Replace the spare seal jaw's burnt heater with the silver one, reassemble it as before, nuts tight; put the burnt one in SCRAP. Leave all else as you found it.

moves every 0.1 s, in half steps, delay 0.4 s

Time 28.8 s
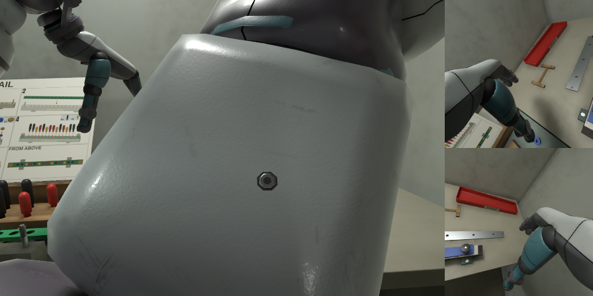C510 R552492336500600500554500584119t521486652i530630654m506630655e492523259 L451504385500600500446500416119t521513652i530370654m506370654e362517308

hold
B501503500
B503509500
B506518500
B508525500
B510529500
B510529499
B508526499
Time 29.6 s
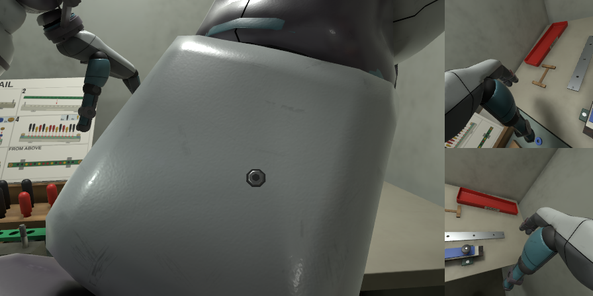C510 R551492337500600500554500584119t521486652i530630654m506630655e491523260 L450504387500600500446500416119t521513652i530370654m506370654e361517310

B506519500
B503510500
hold
hold
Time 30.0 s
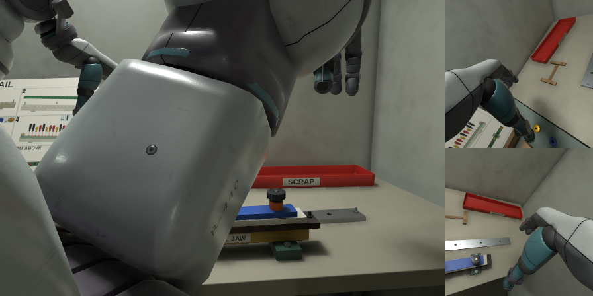C510 R542492348500600500554500584119t521486652i530630654m506630655e484523270 L441505397500600500446500416119t521513652i530370654m506370654e354517319

hold
hold
hold
hold
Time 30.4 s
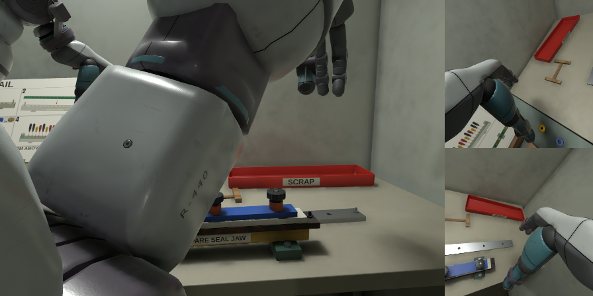C510 R540492351500600500554500584119t521486652i530630654m506630655e480523274 L439505400500600500446500416119t521513652i530370654m506370654e350517323

hold
hold
hold
Ri501500500
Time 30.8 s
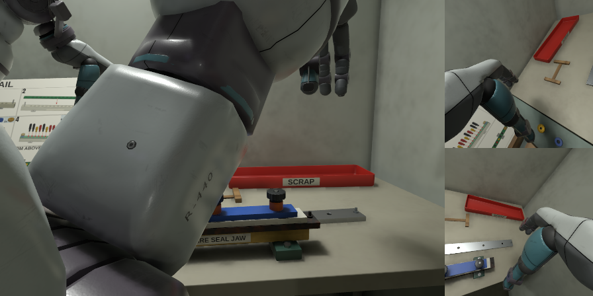C510 R540492350500600500554500584119t521486652i530630654m506630655e480523273 L439505400500600500446500416119t521513652i530370654m506370654e351517323

Ri502500500m501500500
Ri503500500m502500500
Rm503500500
hold
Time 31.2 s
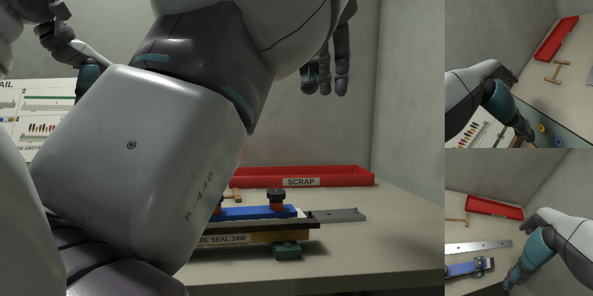C510 R540492350500600500554500584119t521486652i530630654m506630655e480523274 L439504400500600500446500416119t521513652i530370654m506370654e351517323

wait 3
R491514503500504500500t500502501i501495501m500498500e509512481 L505486509
R483532506500508500500t500505501i501492501m500494500e518526460 L513472518
R475554506500514500500t500508501i500490500m500491500e521538439 L520456529
R468568509500518500500t500510501i500490500m500490500e525540427 L525448536
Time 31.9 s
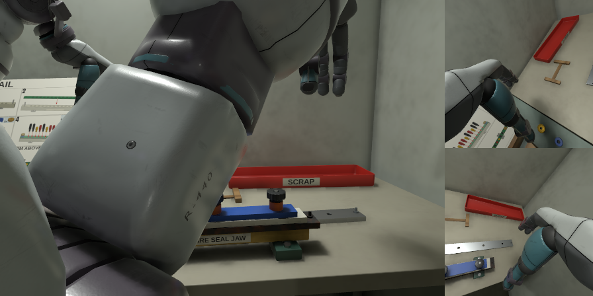C510 R540492350500600500554500584119t521486652i533629654m509630655e480523274 L439504400500600500446500416119t521513652i530370654m506370654e350517323

R462578512500522500500t500511501i500490500m500490500e534540420 L526440540
R458582512502522500500i500490500m500490500e546536420 L526440540
R462582510502520502500i500490500m500489500e549530427 L525442538
R469576507502516502500t500502498i500490500m500489500e547520440 L525444536
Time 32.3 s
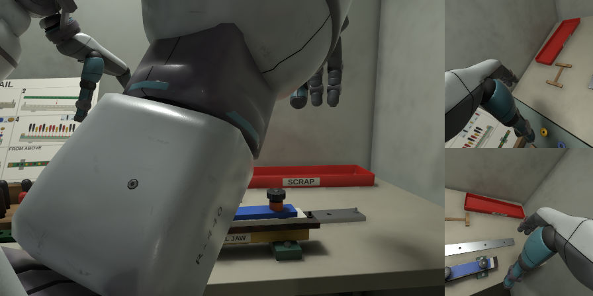C510 R537498351500600500559500581112t521490653i534621655m509624654e483527266 L441499403500600500446500416119t521514652i530370654m506370654e354515329

R481560505502510502500t500505499i500489500m500489500e547512455 L522452532
R491544503t500508500i500489500m500489500e546506464 L517468523
R498520502t500510500i500489500m500489500e529502482 L508482511
Rt500511500i500495500m500489500
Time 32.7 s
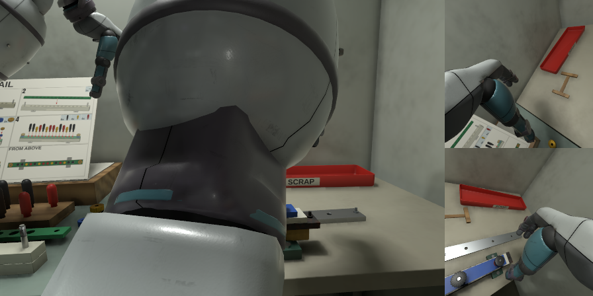C510 R530513353501600500569500572088t522502655i534609655m509613654e492535251 L446489411500600500446500416119t521513652i530370654m506370654e362508342

R500500498500500500500t500510500i500495500m500495500 L498500500
R500498500t500510500m500495500
Rt500511500
Rt500504499i500497499m500496499
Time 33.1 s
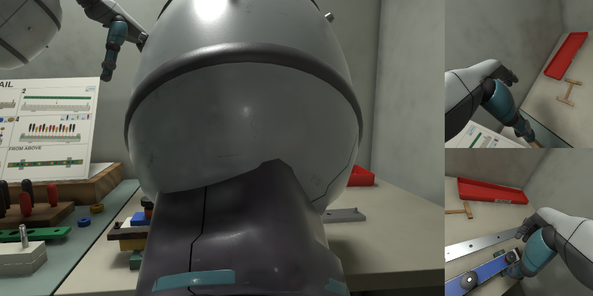C510 R526524354500600500574500568065t522510654i534593655m509597655e501536243 L450479417500600500446500416119t521513652i530370654m506370654e368503349

Rt501516497i499491498m500491497
R500498500t500501500i500500501m501500500
Rt500503500i500500501m500500501
R500498500t499496501i501505501m500505502 L500498500
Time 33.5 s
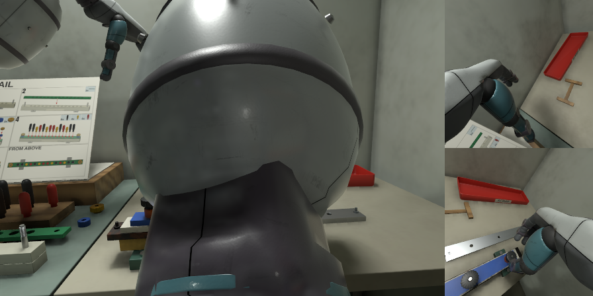C510 R526524354500600500574500568046t522523654i534589655m509589655e501536243 L450479417500600500446500416119t521513652i530370654m506370654e367503349

R502498500e502510510 Le505508509
Ri500502500m500502500e504516517 Le506512515
Re505522519 Le508516517
Re505520521 L500492502e509512520
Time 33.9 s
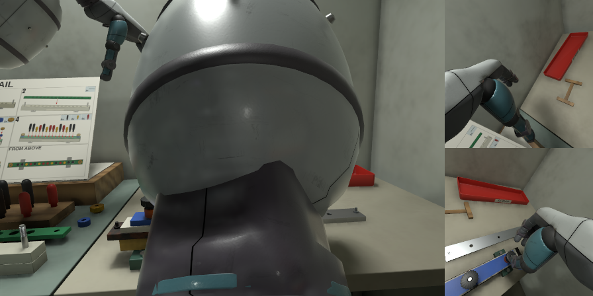C510 R526524354500600500574500568034t522530652i533585655m509585653e501536243 L450479417500600500446500416119t521513652i530370654m506370654e367503349

Re505524523 Le509516520
R500498500e504526527 Le511518524
Re506528529 Le512520526
Re505530531 Le514520526
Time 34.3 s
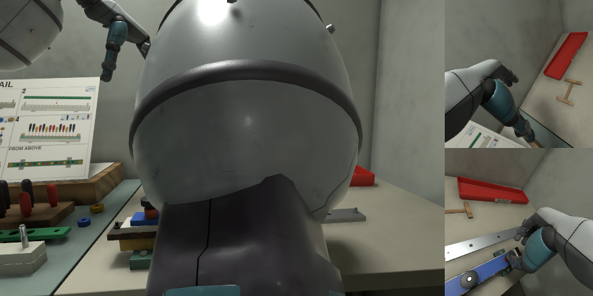C510 R526525354500600500574500568040t521528653i534588655m509588655e502539245 L450480417500600500446500416119t521514652i530370654m506370654e368505351

Re507530533 Le514520528
R500498500e509530534 Le514520528
Re509530534 Le514520528
Re507530535 Le516518529
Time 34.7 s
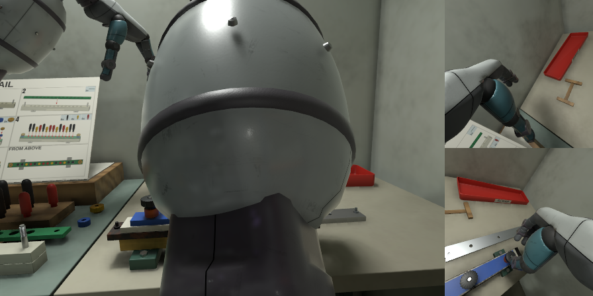C510 R526524354500600500574500568040t521528653i534588655m509588654e502545250 L450479417500600500446500416119t521514652i530370654m506370654e371509356

Re498528538 Le512516528
Re471528542 Le502510529
Re441528546 Le488502528
R498500500e428524546 Le482498526
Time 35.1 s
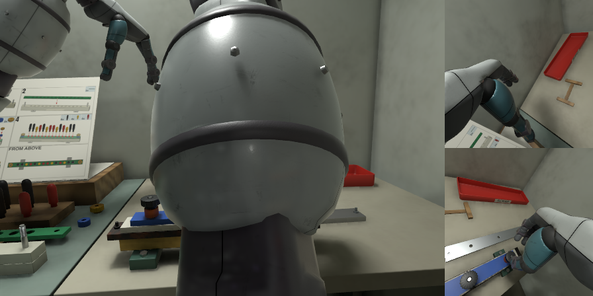C510 R526524354500600500574500568040t521528653i533588655m509588654e504551257 L450479417500600500446500416119t521514652i530370654m506370654e373513361

Re433518542 L498500500e480496523
Re444514538 Le483498520
Re452512535 Le485498518
Re461510533 L502502500e487498516
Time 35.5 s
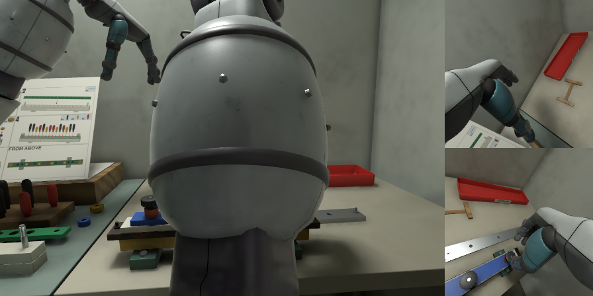C510 R526524354500600500574500568040t521528653i533588655m509588654e498557265 L450479417500600500446500416119t521514652i530370654m506370654e374515367

R500502500e468508527 Le490500515
Re474506522 Le492500511
Re479504519 Le493500509
R500502500
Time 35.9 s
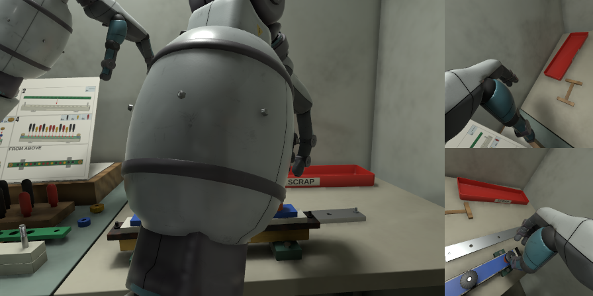C510 R526524354500600500574500568040t521528653i533588655m509588654e485561273 L450479417500600500446500416119t521513652i530370654m506370654e370514372

Re489504508 L500502500e495502503
hold
hold
hold
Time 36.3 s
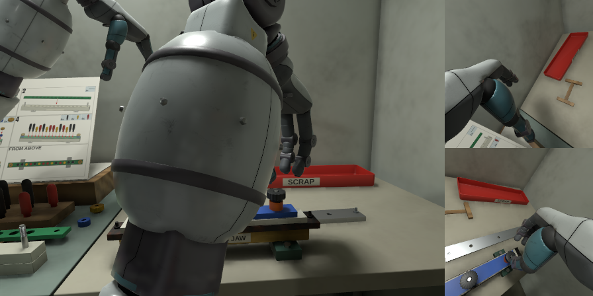C510 R526524354500600500574500568040t521528653i533588655m509588654e479562279 L450479417500600500446500416119t521513652i530370654m506370654e368514375

hold
hold
R500500502
R499496504502500500500e508502503
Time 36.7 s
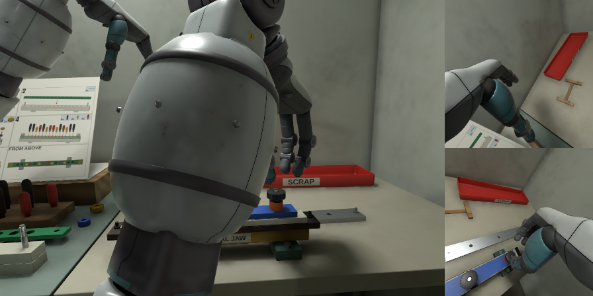C510 R526524354500600500574500568040t521528653i533588655m509588654e478562280 L450479417500600500446500416119t521514652i530370654m506370654e368514375

R499488510504498499500e520502503
R500482514507496495500e530502501
R497478520509494495500e538502500
R495476521511494496500e548504501
R492472525513492494500e559502501
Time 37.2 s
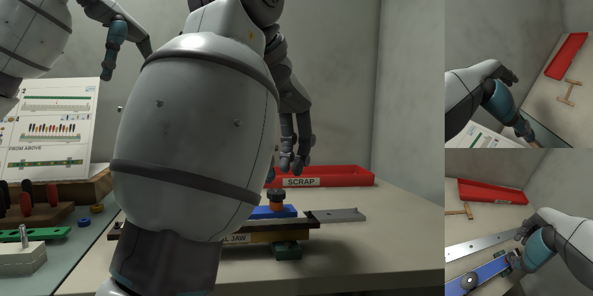C510 R526524355500600501574499568040t521528653i533588655m509588654e478562280 L450479417500600500446500416119t521514652i530370654m506370654e368514375

R492468527513490494500e566500502
R490468529513490494500e573496501
R486468526515488494500e581492498
R482470526513486496500e587490497
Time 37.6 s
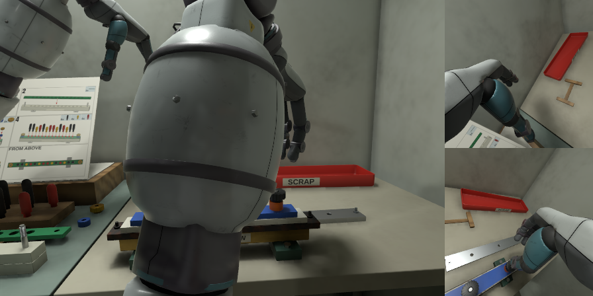C510 R526519359504600507571493570040t521528653i533588655m509588654e487563281 L450479417500600500446500416119t521513652i530370654m506370654e368514375

R480472523513486496500e593486498
R481476521511486496500e598480496
R481484517509484497500e600476493
R482488513506484499500e603470489
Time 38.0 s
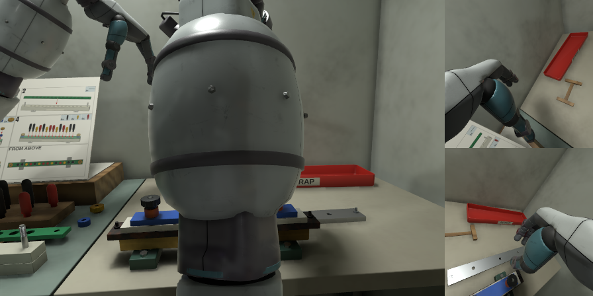C510 R523511366509598518564481575040t521528653i533588655m509588654e502562281 L450479417500600500446500416119t521513652i530370654m506370654e368514375

R483496508502486498500e603466487
R486502502500488500500e604460483
R488510496498488502500e602456479
R495516491495490503500e601452477
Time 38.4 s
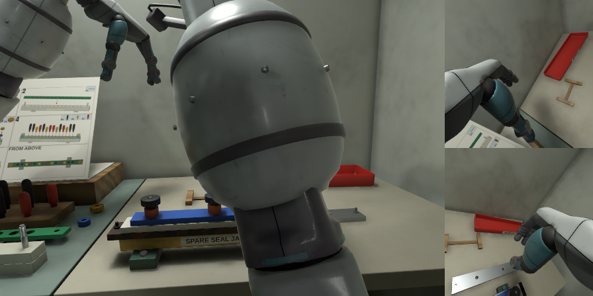C510 R519507370510596524556474579040t521528653i533588655m509588654e523558280 L450479417500600500446500416119t521513652i530370654m506370654e368514375

R500520488493492503500e597450474
R505524482491494505500e591448473
R509528479487496504500e585446470
R516530474487498506500e580446468
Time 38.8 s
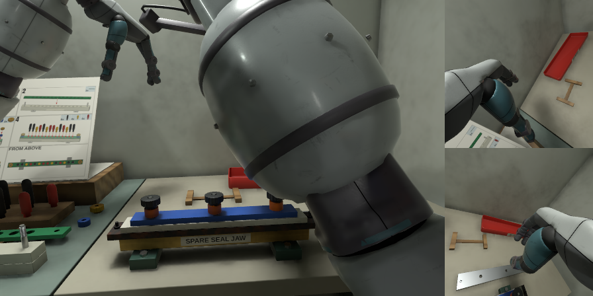C510 R516508370509596525548474584040t521528653i533588655m509588654e544550278 L450479417500600500446500416119t521513652i530370654m506370654e368514375

R520528473487500506500e574446465
R523528471487502506500e566448465
R525524471487504506500e557450468
R525524471487506506500e551456469
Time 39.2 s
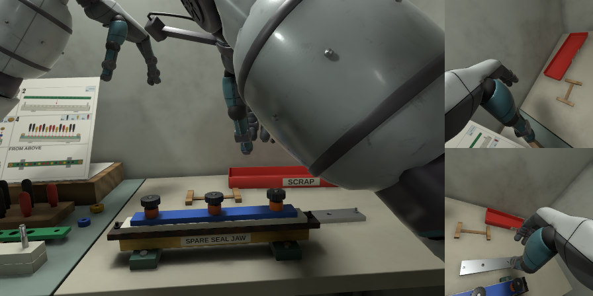C510 R517513367507598518546480587040t521528653i533588655m509588654e564539272 L450479417500600500446500416119t521513652i530370654m506370654e368514375

R523522471487506504500e545458470
R522520475489506504500e536462473
R519516479491506505500e530470476
R515512482493504503500e523476481
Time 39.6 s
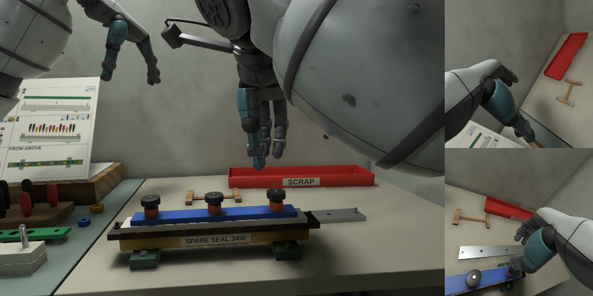C510 R521518361504599511548489587040t521528653i533588655m509588654e578528265 L450479417500600500446500416119t521513652i530370654m506370654e368514375

R512508486494502501500e518480487
R507506491496502501500e511488492
R505504495
hold
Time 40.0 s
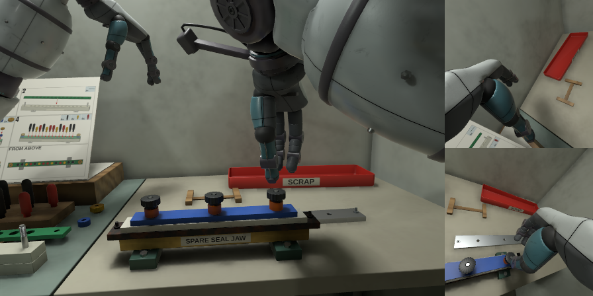C510 R526523355501600503552497585040t521528653i533588655m509588654e586520260 L450479417500600500446500416119t521513652i530370654m506370654e368514375

hold
hold
R494500501500514500500e499486518
R488502500500528500500e499474534
